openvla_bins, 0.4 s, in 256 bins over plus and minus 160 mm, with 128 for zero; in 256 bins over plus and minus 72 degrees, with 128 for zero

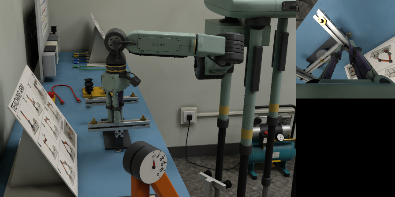R -101 56 1377, -1 95 31, -50 27 -82, 18. Base. Camera 1452, 1 -95 -32

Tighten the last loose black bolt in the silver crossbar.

128 128 127 128 114 123 0 128 128 128
